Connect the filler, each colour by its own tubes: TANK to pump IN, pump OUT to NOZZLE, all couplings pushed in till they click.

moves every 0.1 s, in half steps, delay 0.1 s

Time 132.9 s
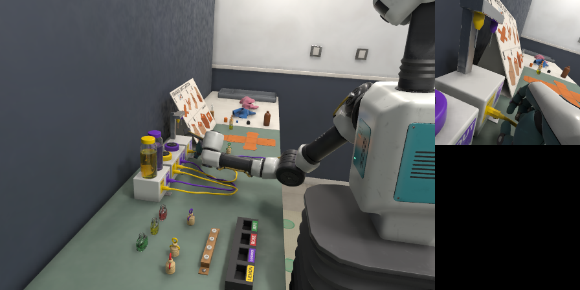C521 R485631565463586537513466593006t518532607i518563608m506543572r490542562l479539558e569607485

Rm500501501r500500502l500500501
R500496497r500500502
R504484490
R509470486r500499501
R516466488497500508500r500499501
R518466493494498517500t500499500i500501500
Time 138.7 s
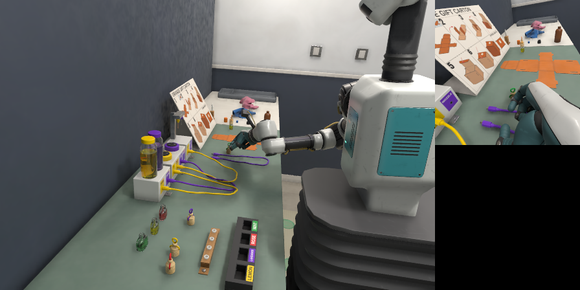C521 R521621564431571512518500598013t517527606i517567608m506544574r490540566l478539559e630592533

hold
R496502499
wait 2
R497502497
hold
R496504499t500501500i500499500
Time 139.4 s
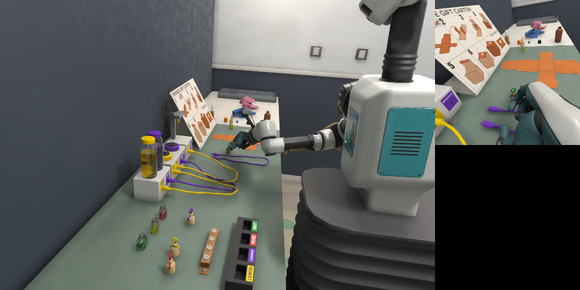C521 R521621564431571512518500598013t517527606i517567608m506544574r490540566l478539559e630593532

R489508503499498493500
R480514505499498484500
R470522509498498477500t500503499i500497499m500500499r500500499
R464528509495498472500t500502500i500498500m500499500r500501500
R462530509495496469500i500498499
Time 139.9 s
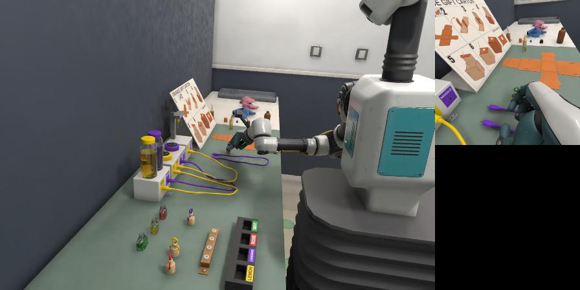C521 R518624565438578511516499599011t517529606i517566608m506544574r490540566l478539559e622601527

R463530508496496470500t500501501i500499501m500500501
R469530508498498477500t500501499i500498499m500501500
R477530505497498483500t500499500i500500501r500499500
R486532503t500502499i500497499r500500499
R492534500500500497500t500500501i500499500r500499500
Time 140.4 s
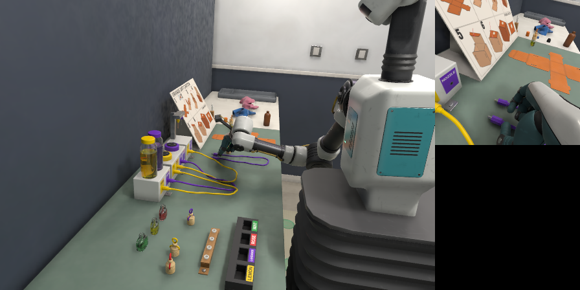C521 R510633568458590506514500599008t517531606i518564607m506544574r490541566l478539559e602611517

R496534499501500499500
R497530500i500501500
R499520499
Rr500501500
hold
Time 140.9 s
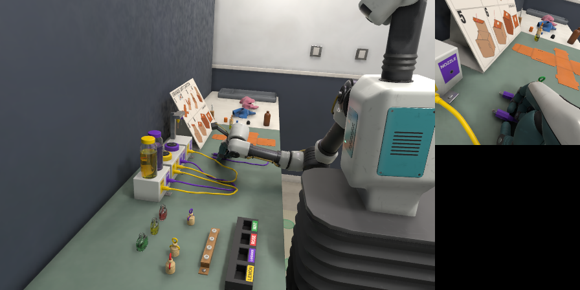C521 R508640568459591506513500599007t517531606i518563608m506544574r490540566l478539559e599613513

Rt500505500i500495500
hold
hold
Rt500498500i500499500
Rt500500498i501497498m500500499r500500499
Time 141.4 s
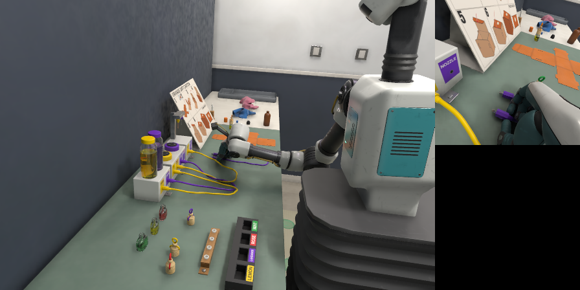C521 R508640568459591506513500599002t518535607i518560608m506544574r490541566l478539559e599613513

Rt500503497i501495497m500500497r500500497l501501498
Rt500506497i501494497m500500497
Rt500504499i500496499m500500497r500500497l501501497
Rt500502500i500498500m500500497r500500497
Rm500500497r500500497l500500498
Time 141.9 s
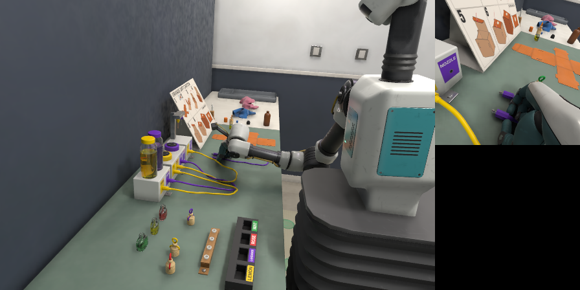C521 R508640568459591506513500599002t518535605i518558607m506544570r490541563l479540556e599613513

Rm500500497r500500497l500500498
R500500500t500503499i500497499r500501498
R500480497t501506497i501494497m500500498l500501498
R499454496501502501500t501510495i502491495m500500498r500501498
R493430484504508510500m500501498l500501498
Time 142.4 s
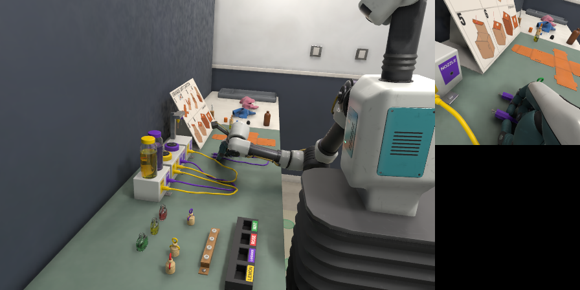C521 R508637568459591506514500599001t518535605i518558607m506544566r490541559l479541553e599613513

R489418472507516518500t501510496i502491496m500501498r499501498
R486414463508520526500t501511495i502490495l500501498
R484414460509522527500t502513493i502488493m500500499r500501498
R482418459509524527500t502516490i502485491m500500499
R481416460511524528500t502518489i502483490r500501499
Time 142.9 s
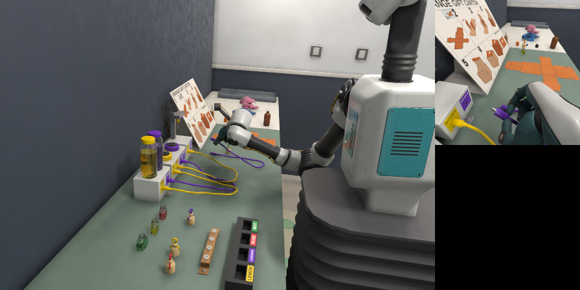C521 R505614560444581520530497595000t518536606i519556607m506545564r490543556l478542551e594615510

R481416460511522528500t502519488i503483489
R481422460509520527500t503521487i504482488
R475446457504514524500
R470480460500502520500t503521486i504481487
R468530473493486510500
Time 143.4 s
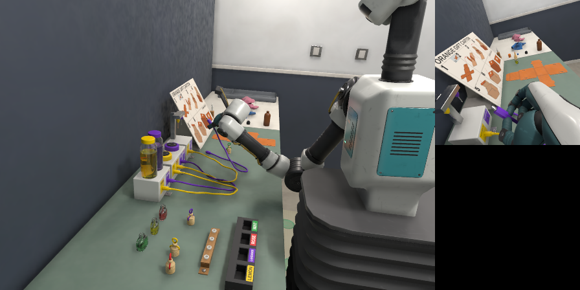C521 R498595550431564535546501589000t518538605i519555606m506545563r490543556l478542551e579617494

R473572487489472500500t502519488i504482489
R477590494486468494500t503521486i505481487
R477588494487468493500i505480486
R482570493489474494500t503522485
R487554496492480497500
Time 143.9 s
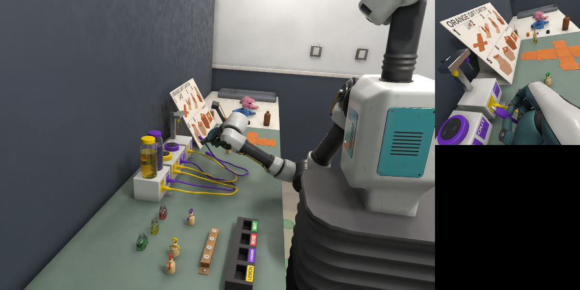C521 R490614546427567511524510597000t518538606i519555607m506545563r490543556l478542551e586619494

R494528497496488499500
Rt503518488i504483489m500500499
R500500497t502514492i503487493m500501498r500501498l500501499
Rt501510495i502490496r500501499
Ri502490495
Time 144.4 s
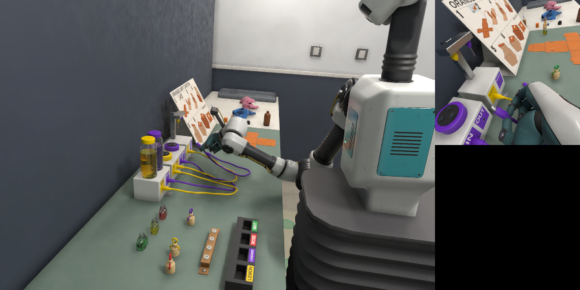C521 R489619546427568503517513598000t518538606i519555607m506546561r490544555l478543550e589619496

Rt501511494m500500501l500499501
hold
hold
R501504499496500490500
R499508499490500481500
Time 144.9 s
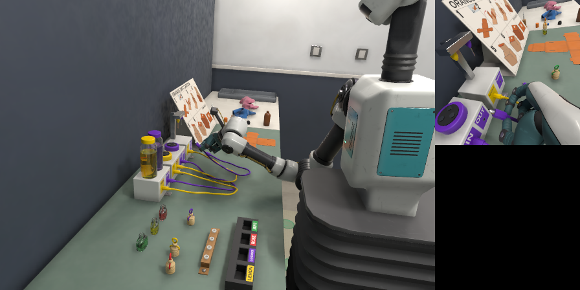C521 R489619546428569503517513598000t517538606i522555608m506546562r490544555l477542551e589619496

R497512500486502474500
R497516500486502469500
R496516499485502467500t502512493i500488493r500499501l501500500
R496516499484502466500t501511494i499489494
R497514500484502466500t502511494
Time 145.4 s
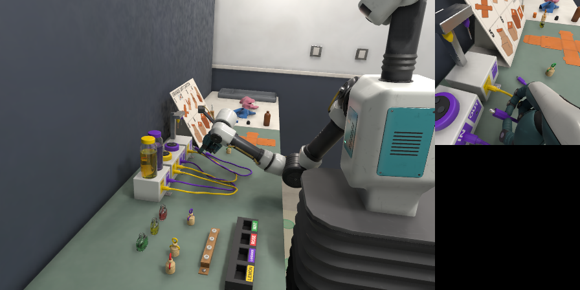C521 R489623546448585494523521595000t517538606i519555608m506546562r490543556l478542551e577615498

R497516500482500467500
R497516500482500467500
R497516500485502467500
R496516499485502467500
R496516499484502469500
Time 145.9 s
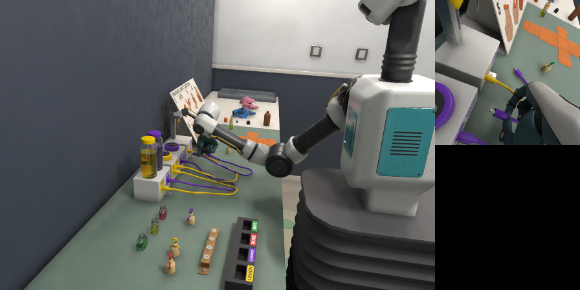C521 R489628546476595480532527591000t517538606i520555608m506546562r490543556l478542551e562606499

R494514500486502474500
R490512501493500482500
R482508501496500490500
R477506502
R484504501
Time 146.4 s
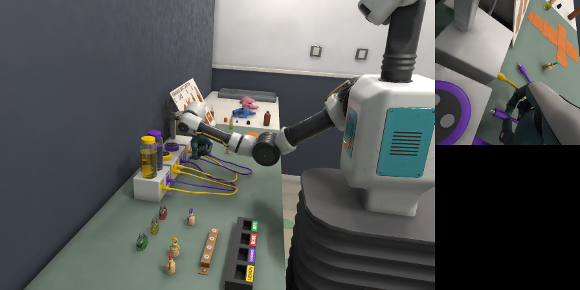C521 R486631546493596471538529588000t517538606i520555608m506546562r490543556l478542551e550596499

hold
hold
hold
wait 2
R504498499
hold
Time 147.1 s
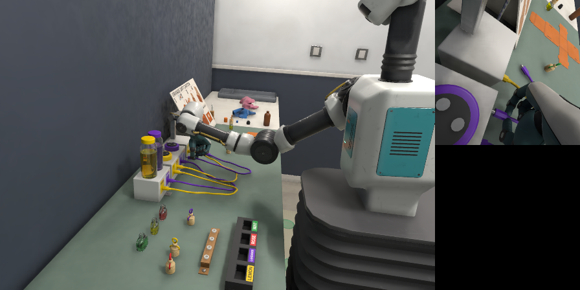C521 R485632546493596471538529588000t517538606i520555608m506546562r490543556l478542551e548594499

hold
hold
R496500496
R490500496
R492500497
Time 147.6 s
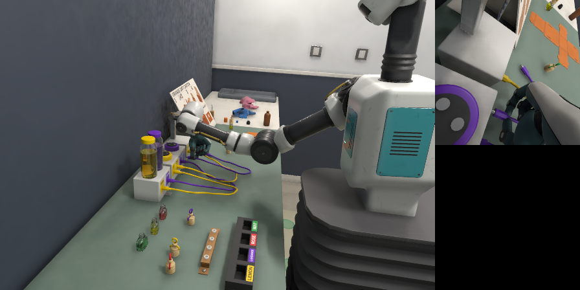C521 R484632546493596471538529588000t517538606i520555608m506546562r490543556l478542551e548594499

R496500499
R496498499
R493498498
R493500498
R494500500501500501500
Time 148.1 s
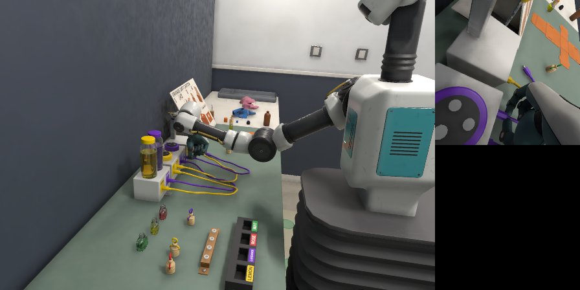C521 R482631546493596471538529588000t517538606i520555608m506546562r490543556l478542551e546592499

R496500499505502511500
R497500497508506520500t502514492i501487492m500499501
R497500497510508524500t503516490i502485490
R496498499511508523500t504518488i503483488
R497498497508506517500t505520487i504481487
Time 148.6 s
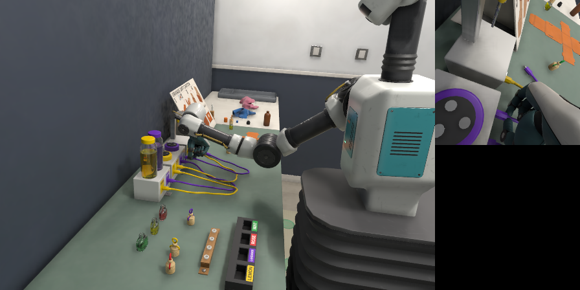C521 R481632546479595477538529588000t516538606i519555608m506545563r490543556l478542551e551597498

Rt505522485i505480485
Rt505522484i505479484
hold
Rt505520486i505479485
Rt504518488i504481487
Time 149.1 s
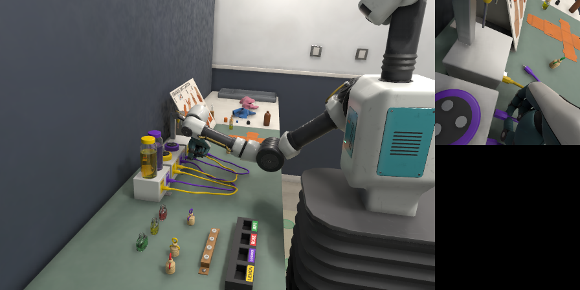C521 R481632546474595480538529588000t516539606i519555608m506545563r490543556l478542551e554600497

R496494499t504516490i504483489
R492494500t504515490i503484489
R487492501t504514491i503485490
R484492501t504514492
R483490500t504513492i503485491
R480490500
